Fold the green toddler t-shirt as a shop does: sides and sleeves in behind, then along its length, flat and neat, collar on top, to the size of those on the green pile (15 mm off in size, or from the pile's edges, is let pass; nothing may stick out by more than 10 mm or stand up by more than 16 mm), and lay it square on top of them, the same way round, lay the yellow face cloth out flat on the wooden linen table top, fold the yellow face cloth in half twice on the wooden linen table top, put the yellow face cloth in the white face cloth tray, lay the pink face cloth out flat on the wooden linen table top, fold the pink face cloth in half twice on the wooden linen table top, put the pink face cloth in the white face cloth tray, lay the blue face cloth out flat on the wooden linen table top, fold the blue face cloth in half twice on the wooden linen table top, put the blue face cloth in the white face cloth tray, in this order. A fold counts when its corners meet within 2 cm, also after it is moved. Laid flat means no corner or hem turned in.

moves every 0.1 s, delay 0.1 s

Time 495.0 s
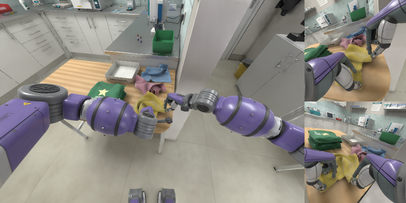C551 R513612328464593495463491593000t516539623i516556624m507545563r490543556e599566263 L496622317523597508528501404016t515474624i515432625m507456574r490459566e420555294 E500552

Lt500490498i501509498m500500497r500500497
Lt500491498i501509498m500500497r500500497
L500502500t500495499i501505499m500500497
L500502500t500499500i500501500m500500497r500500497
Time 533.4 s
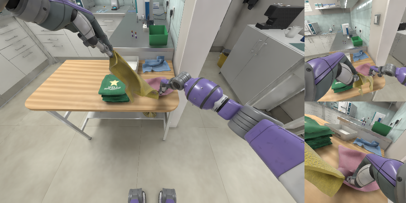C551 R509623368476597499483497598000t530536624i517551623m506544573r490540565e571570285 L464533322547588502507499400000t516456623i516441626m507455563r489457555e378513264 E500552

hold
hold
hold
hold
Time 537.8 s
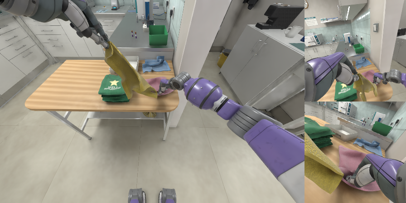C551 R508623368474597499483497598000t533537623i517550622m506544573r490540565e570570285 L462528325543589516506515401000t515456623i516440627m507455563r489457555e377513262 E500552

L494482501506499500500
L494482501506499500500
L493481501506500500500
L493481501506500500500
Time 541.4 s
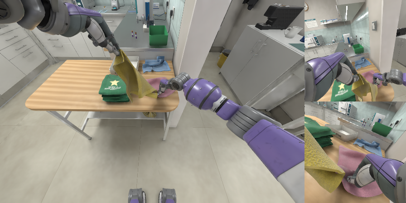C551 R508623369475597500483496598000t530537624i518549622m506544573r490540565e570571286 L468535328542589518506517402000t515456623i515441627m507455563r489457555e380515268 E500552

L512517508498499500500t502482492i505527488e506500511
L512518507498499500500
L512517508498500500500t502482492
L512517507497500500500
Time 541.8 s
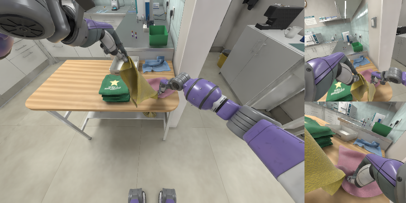C551 R508623369475597500483496598000t529538623i518549622m506544573r490540565e570571286 L472542330543589516507514401000t515456623i516441627m507455563r489457555e383516272 E500552

L512517508
L512518507498500500500i504526489
L512518507498500500500
L511516507498500499500
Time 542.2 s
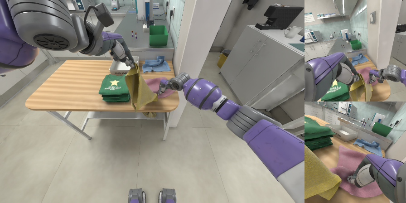C551 R508623369475597500483496598000t529538623i518549622m506544573r490540565e570571286 L477549332543589513507512401000t515456623i516441627m507455563r489457555e386518277 E500552

L507511506
L503505505499500500500
hold
L501501503
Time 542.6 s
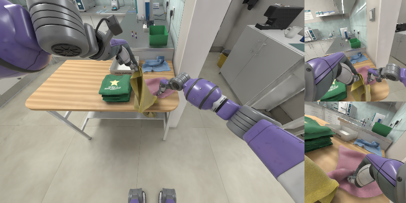C551 R508623369475597500483496598000t529538623i518549622m506544573r490540565e570571286 L479552333544589512507510401000t515456623i516441627m507455563r489457555e388520279 E500552

hold
hold
L501501504
L502502505
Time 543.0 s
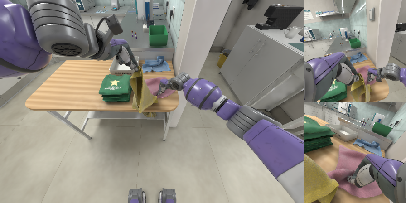C551 R508623369475597500483496598000t529538623i518549622m506544573r490540565e570571286 L479552333544589512507510401000t515456623i516441627m507455563r489457555e388520279 E500552

hold
hold
hold
hold
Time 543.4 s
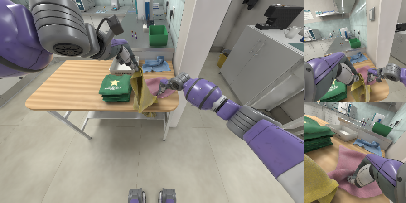C551 R508623369475597500483496598000t529538623i518549622m506544573r490540565e570571286 L479552333544589512507510401000t515456623i516441627m507455563r489457555e388520280 E500552

R509523497m500500501
R509520497t486496501i498510503r500500501
R509515498t487493501i498512503m500500501
R509510498m500500501r500500501
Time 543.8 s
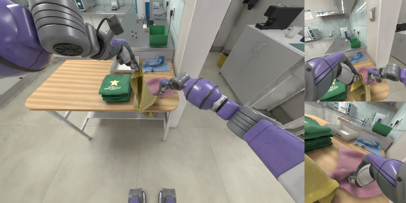C551 R509623368476597499483496598000t525540623i517551622m506544574r490540565e570570285 L479552333544589512507510401000t515456623i516441627m507455563r489457555e388520279 E500552

R509505499498500496500t489486502i497516504
R509501500498500495500t489487502i497515503
R510497501t490482501i497520502
R510495501499501497500t492486501i498515502
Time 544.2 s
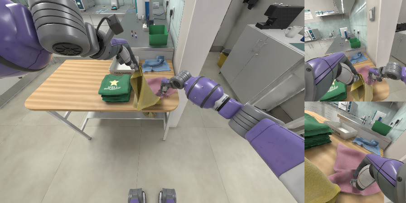C551 R512622368481598497483499599009t514530624i515565625m506544574r490540566e571569285 L479552333543589512507510401000t515456623i516441627m507455563r489457555e388520279 E500552

R510494501t495484500i499515500
R508494501499500498500t500494500i500503500
R505496501t504501500i501497499
Rt505505501i501494500
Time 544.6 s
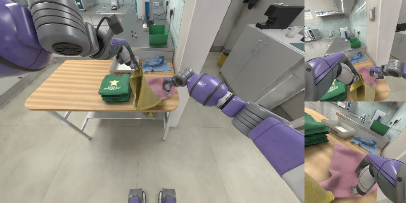C551 R515619368483598497483500599028t510517624i514576626m506544574r490540566e573568286 L479552333543589512507510401000t515456623i516441627m507455563r489457555e388520279 E500552

Rt504505500i501495500
hold
hold
hold
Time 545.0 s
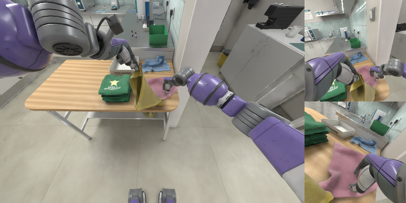C551 R515619368483599496483501599019t515523624i515571626m506544574r490540566e573567286 L479552333543589512507510401000t515456623i516441627m507455563r489457555e388520279 E500552

hold
hold
hold
hold
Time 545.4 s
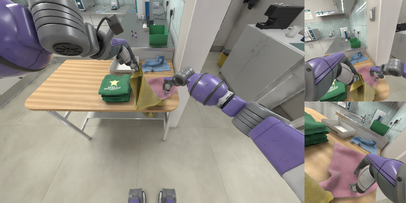C551 R515619368483599496483501599019t515523624i515571626m506544574r490540566e573567286 L479552333543589512507510401000t515456623i516441627m507455563r489457555e388520279 E500552

hold
hold
hold
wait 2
R499502499501500501500
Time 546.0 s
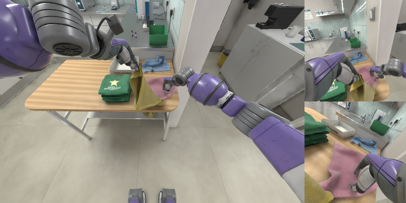C551 R515619368483599496483501599019t515523624i515571626m506544574r490540566e573567286 L479552333543589512507510401000t515456623i516441627m507455563r489457555e388520279 E500552

R499503498501500502500
R499504497501499503500
R498504497501499503500
hold
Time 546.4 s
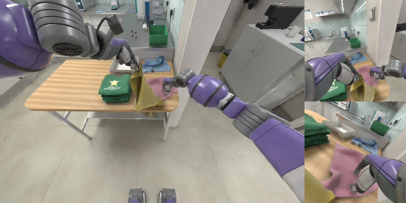C551 R515620368480598498483499598019t515523624i515571626m506544574r490540566e573568285 L479552333543589512507510401000t515456623i516441627m507455563r489457555e388520279 E500552

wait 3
R500501500
R500503500
R499504500
R499504500t500499500i500499500
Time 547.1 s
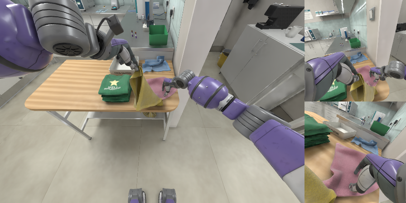C551 R514621367479598498483498598019t515523624i515571626m506544574r490540566e574569284 L479552333543589512507510401000t515456623i516441627m507455563r489457555e388520279 E500552

R499504500t500504500i500494499m500500499r500500499
R499504500t501508499i501490498m500500497r500500497
R499504499
R500504499t500505499i500496499m500500497r500500497
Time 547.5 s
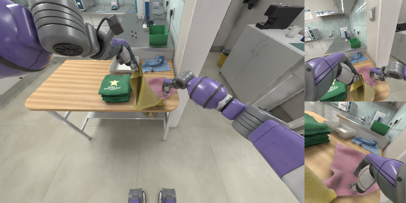C551 R514622368479598498482498598014t515525624i516566625m506544573r490540565e573569284 L479552333543589512507510401000t515456623i516441627m507455563r489457555e388520279 E500552

Rm500500497r500500497
R500504500t499500501i499501501m500500497
Rt499504500i500497500m500500497r500501498
Rt500506499i501495499m500500497r500501498
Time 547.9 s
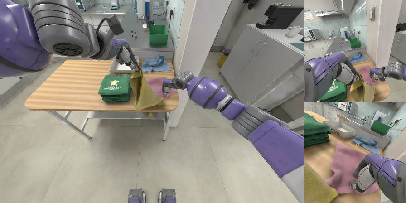C551 R514622368479598498482498598008t516529623i516562624m507544569r490540561e573570284 L479552333543589512507510401000t515456623i516441627m507455563r489457555e388520279 E500552

Rt500510498i501491498m500500497r500501498
Rt500506499i501495499m500500497r500501497
Rt500508498i501493498m500501498
Rt499505499i500496499m500501498r500501498
